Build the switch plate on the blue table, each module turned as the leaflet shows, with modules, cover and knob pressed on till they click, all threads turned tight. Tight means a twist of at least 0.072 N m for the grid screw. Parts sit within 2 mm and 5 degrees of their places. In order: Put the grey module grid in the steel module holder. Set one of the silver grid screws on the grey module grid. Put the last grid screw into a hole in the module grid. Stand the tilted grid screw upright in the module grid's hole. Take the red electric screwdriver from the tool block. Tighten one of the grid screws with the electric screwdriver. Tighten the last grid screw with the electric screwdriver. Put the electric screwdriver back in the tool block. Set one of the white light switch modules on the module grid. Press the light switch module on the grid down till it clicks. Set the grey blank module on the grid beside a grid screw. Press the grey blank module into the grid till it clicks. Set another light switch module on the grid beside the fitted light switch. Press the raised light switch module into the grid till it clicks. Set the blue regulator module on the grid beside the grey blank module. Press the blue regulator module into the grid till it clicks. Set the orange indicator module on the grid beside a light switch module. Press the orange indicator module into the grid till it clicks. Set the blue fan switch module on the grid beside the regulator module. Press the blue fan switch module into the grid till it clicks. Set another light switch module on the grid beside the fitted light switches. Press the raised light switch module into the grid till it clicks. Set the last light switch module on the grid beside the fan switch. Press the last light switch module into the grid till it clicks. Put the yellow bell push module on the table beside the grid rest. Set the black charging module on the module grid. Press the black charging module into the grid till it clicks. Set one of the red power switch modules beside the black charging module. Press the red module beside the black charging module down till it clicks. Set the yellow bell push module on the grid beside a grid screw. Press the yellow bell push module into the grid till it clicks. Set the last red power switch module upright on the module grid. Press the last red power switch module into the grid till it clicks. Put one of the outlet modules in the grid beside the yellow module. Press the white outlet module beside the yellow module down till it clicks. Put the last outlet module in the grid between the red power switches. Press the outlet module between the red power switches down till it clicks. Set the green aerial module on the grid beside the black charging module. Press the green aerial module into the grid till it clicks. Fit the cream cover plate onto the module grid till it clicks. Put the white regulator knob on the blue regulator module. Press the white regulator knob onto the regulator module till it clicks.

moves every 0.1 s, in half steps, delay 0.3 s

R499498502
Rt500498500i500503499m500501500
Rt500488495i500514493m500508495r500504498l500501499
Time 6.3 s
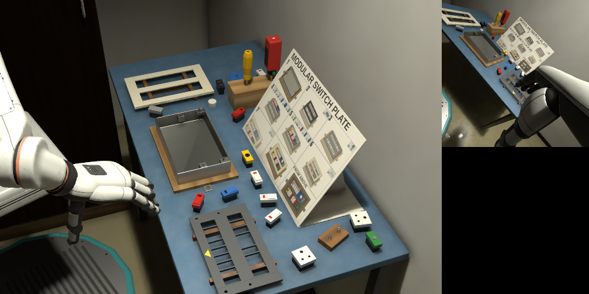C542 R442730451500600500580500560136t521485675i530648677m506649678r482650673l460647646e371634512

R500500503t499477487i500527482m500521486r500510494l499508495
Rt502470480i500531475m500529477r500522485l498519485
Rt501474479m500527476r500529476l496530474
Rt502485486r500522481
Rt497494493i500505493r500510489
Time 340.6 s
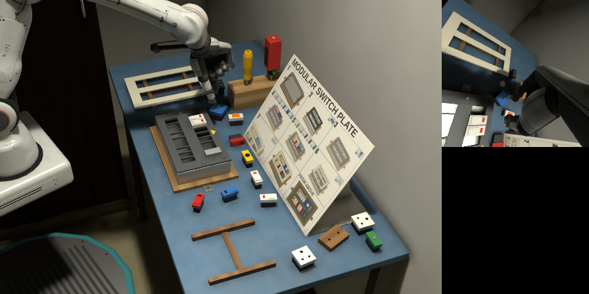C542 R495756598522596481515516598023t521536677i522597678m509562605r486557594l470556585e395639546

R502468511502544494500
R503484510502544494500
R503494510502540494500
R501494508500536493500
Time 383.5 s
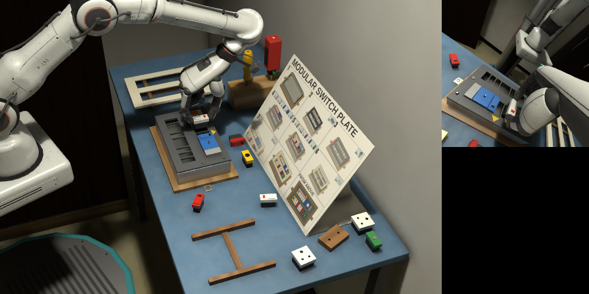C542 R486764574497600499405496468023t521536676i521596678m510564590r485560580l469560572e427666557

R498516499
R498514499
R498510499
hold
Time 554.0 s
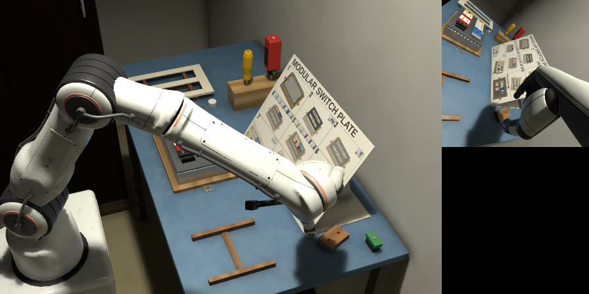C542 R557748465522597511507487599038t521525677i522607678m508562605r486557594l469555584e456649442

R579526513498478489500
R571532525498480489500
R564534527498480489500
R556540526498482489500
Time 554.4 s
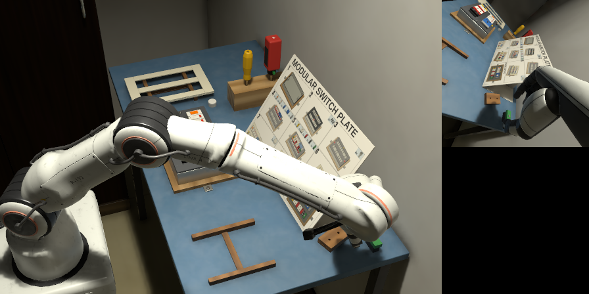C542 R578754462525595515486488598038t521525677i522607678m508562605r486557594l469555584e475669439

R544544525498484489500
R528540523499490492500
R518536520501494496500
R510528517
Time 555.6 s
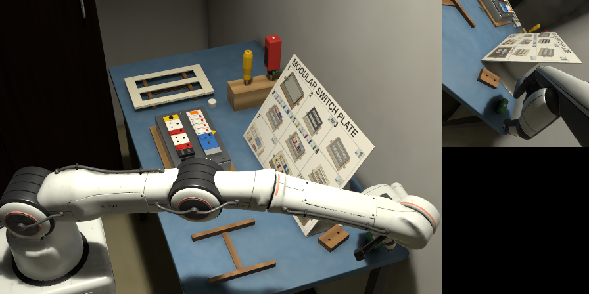C542 R595771472531593519467491594038t521525677i522607678m508562605r486557594l469555584e489700442

R496498502
hold
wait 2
R495506506
R495516514
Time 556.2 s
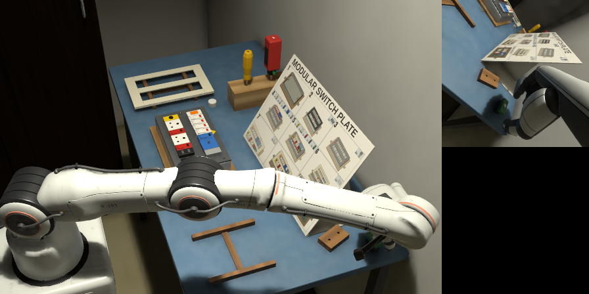C542 R595771472531593519467491594038t521525677i522607678m508562605r486557594l469555584e489699442

R495520516
R493520513
R494518508
R496516505
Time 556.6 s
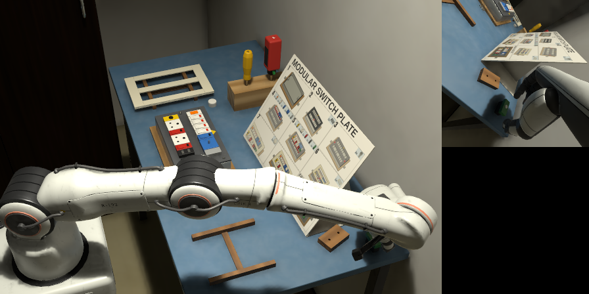C542 R595774474531593519467491594038t521525677i522607678m508562605r486557594l469555584e489699443

R498516503
R498516503
R497512500
R497510500
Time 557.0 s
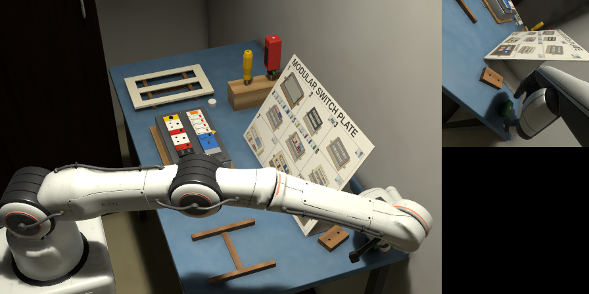C542 R594779476531593519467491594038t521525677i522607678m508562605r486557594l469555584e489699444

R498506499
hold
hold
hold
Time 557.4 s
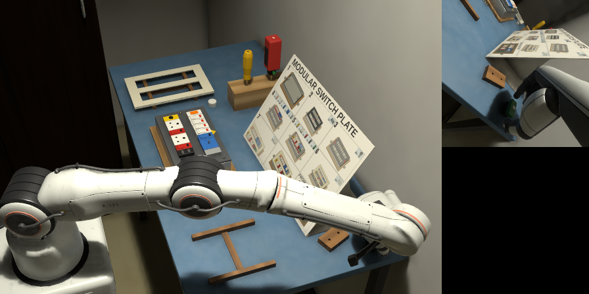C542 R594781476531593519467491594038t521525677i522607678m508562605r486557594l469555584e490701444

R498498503495500496500
R496500505489500495500
hold
hold
hold
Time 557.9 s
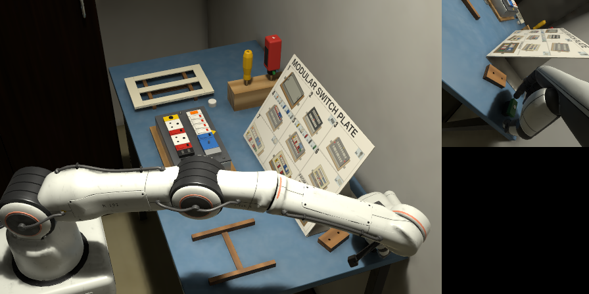C542 R594781476532593517467494594038t521525677i522607678m508562605r486557594l469555584e489697445

hold
hold
Rt500504500i500498500
Rt500506500i500496500
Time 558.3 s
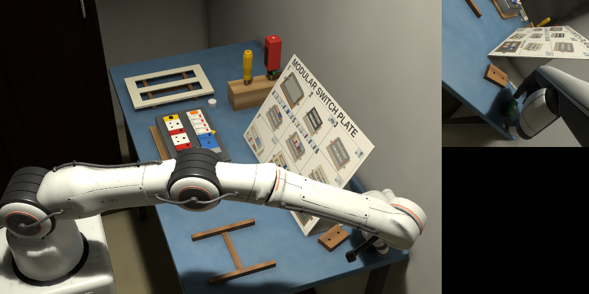C542 R594781476533593515467497594038t521525677i522607678m508562605r486557594l469555584e489696445

hold
Rt500505500i500496500
Rt500505500i500496500
hold
Rt500504500i499496500
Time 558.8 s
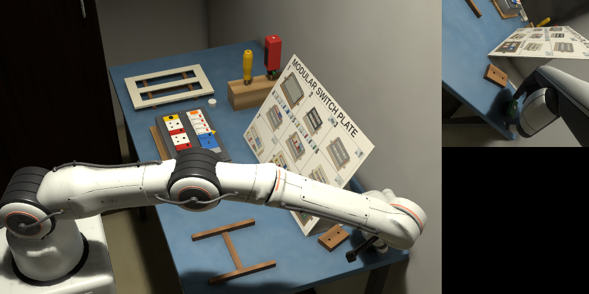C542 R594781476533593515467497594030t521531677i522604678m508562605r486557594l469555584e489696445

Rt500504500i499496500
Rt500504500i499496500
Rt500501500i500499500
Rt500506499i501493499m500500499r500500499l501500499
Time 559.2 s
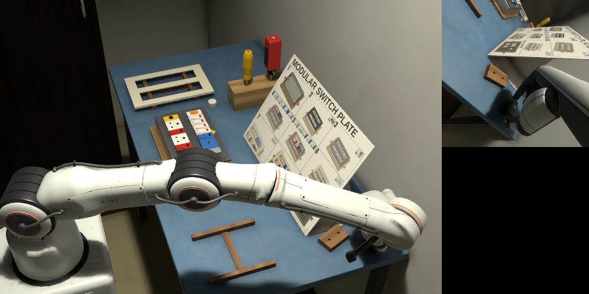C542 R594781476533593515467497594024t521536677i521600678m509562605r486557594l469555584e489696445

Rt501512497i502487497m500500495r500500496l501501496
Rt501516496i502483496
Rm500500495r500500496l501501496
Rt501516496i501484497m500500496r500500496l501501497
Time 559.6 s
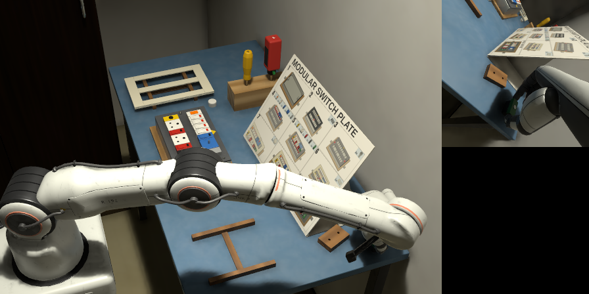C542 R594781476533593515467497594022t521537677i522599678m509562603r486557592l470556583e489696445

Rm500500496r500501496l501501497
Rm500500496r500501496l500501497
Rm500500496r500501496l500501497
Rm500500496r500501496l500501497
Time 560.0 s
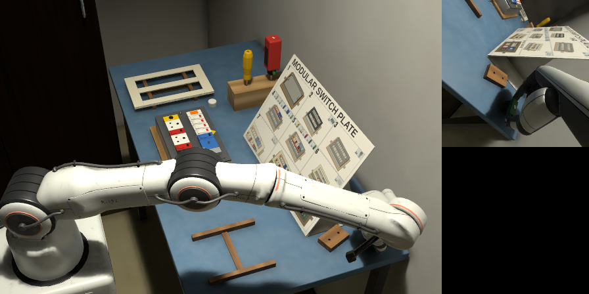C542 R594782476533593515467497594021t521538676i521599678m509562597r486557587l470557578e489696445

Rm500500496r500501496l500501497
hold
Ri503483496m500502497r499502498l500501498
hold
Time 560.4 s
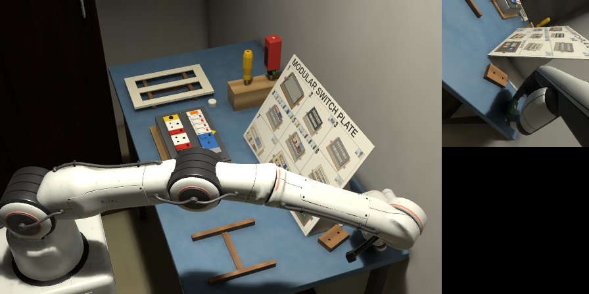C542 R594782476533593515467497594021t521538676i521599678m509562592r486558582l469559574e489696445

hold
R498494499r500502499
R498490499
R497486500
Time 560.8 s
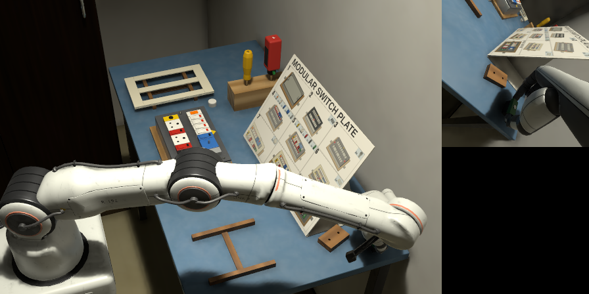C542 R594781476533593515467497594022t521538676i522598678m509564589r486560580l469560572e489696445

R497484500
R497478500
R495472494
R487466483
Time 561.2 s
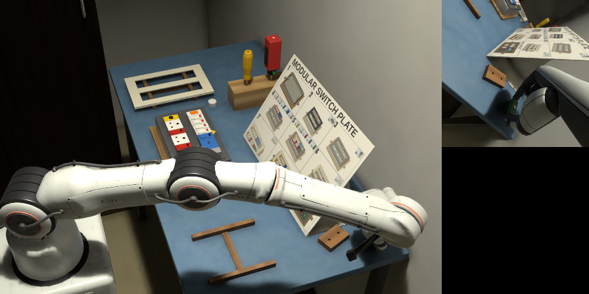C542 R594779476533593515467497594022t521538676i522598678m509564589r486561580l469560572e488695445

R480462473
R468464472498504499500
R458470477496506499500
R446478483493510500500
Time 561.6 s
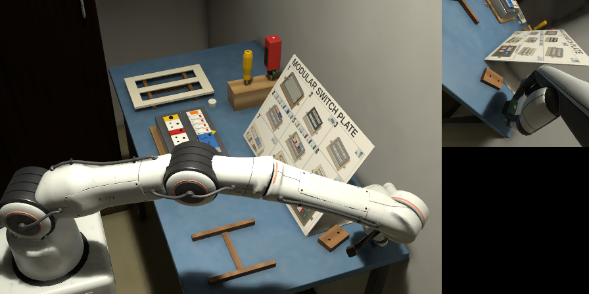C542 R592772473533593515467497594022t521538676i522598678m509564589r486561580l469560572e486689444

R439486485491514499500
R433490486488518499500
R423490484486520499500
R410492484486522499500
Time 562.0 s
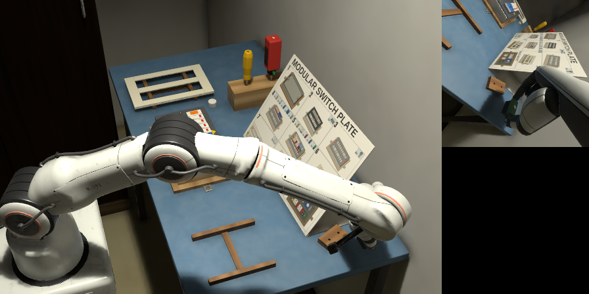C542 R581768468536593508474502597022t521538676i522598678m509564589r486561580l469560572e476669444

R400492484484524498500
R392496486483528500500
R383496487480530503500
R377494489479532505500
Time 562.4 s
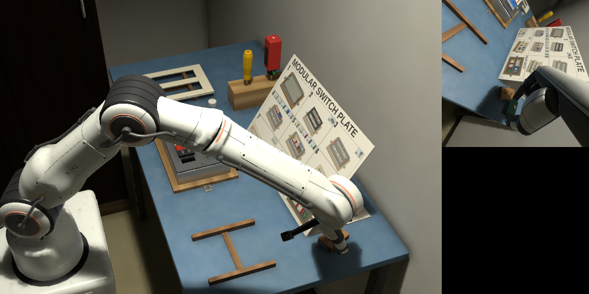C542 R563767463538592491492513599022t521538676i522598678m509564589r486561580l469560572e458650447

R374490497482532504500
R381488507485534504500
R388488518486534505500
R404488529491532506500
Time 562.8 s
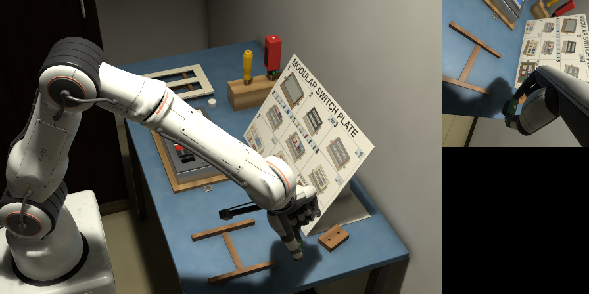C542 R537765460533590470515526595022t521538676i522598678m509564589r486561580l469560572e433636451

R417490536495530506500
R429490540498526503500
R437490546499524502500
R445490552503524502500
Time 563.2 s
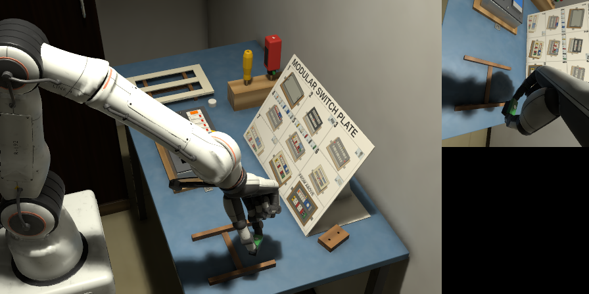C542 R515763465521588457538533587022t521538676i522598678m509564589r486561580l469560572e412631454

R452490556506524499500
R455492561507524497500
R457492565507524497500
R462492569508524496500
